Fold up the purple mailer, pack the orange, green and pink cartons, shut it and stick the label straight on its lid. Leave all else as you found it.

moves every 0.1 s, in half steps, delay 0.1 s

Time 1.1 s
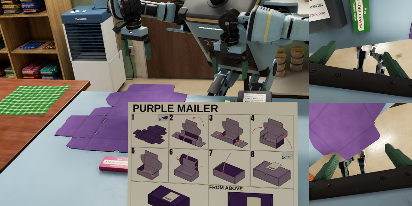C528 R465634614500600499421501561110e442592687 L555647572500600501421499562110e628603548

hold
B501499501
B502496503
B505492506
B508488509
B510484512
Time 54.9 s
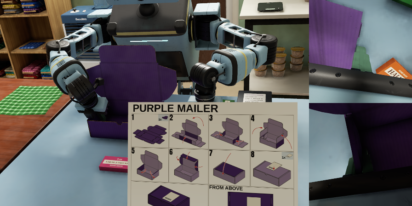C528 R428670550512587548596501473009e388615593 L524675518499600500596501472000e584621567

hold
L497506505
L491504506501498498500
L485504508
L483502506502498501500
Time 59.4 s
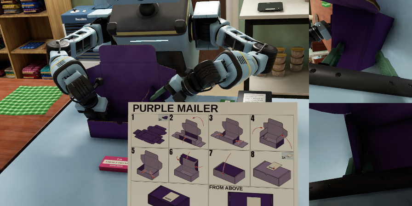C528 R428671550512587548596501474009e388615593 L485652529424561522559579486075e583629567

L477516508511506454500
L490520509511506448495
L496520509509508446500e419454475
L501522510509510448493e419458482
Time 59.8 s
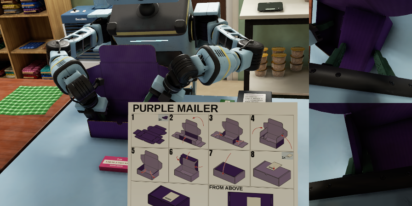C528 R428671550512587548596501474009e388615593 L478655531446579529580559488066e568621560

L503520512508512450500
L503522514507514453491
L509524512508514459500
L507528513511514464490
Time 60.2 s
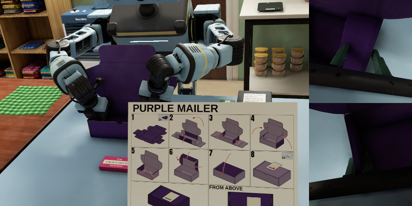C528 R428671550512587548597501474009e388615593 L479659533481591537595526484055e550614557

L511528510511512470500
L507532513511510479495
L509540510511506487500
L506542507509502496495
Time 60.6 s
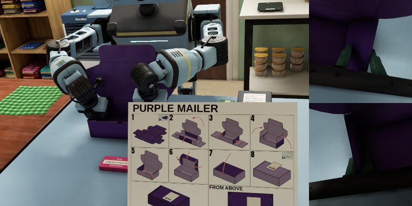C528 R428671550511587548597501474009e388615593 L481664535510589544597501475040e538615557

L505532503506500499500
L505522503504500499485
L509510502
L511502501502502500490e508494500
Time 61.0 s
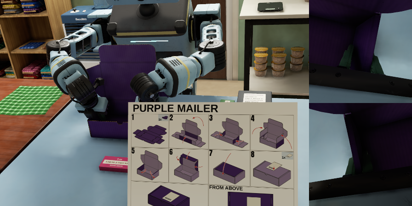C528 R428671550511587548597501474009e388615593 L483670536512587548597500475029e537618557

L515498500502502500490
L518496497500502498490
L516494498499502496490
L512494497499502496490
